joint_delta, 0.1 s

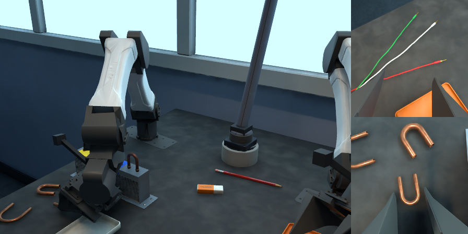R joints 33 40 84 65 116 -68, 436 -187 14, 13 -45 -88, -97 -23 -2, 45. L joints -32 -42 160 29 58 120, 307 308 87, 67 -21 -71, -52 -82 -25, 75. Camera 820 448 507, -71 -59 -38, -64 77 -1

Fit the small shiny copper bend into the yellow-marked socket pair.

R502500502499504500501
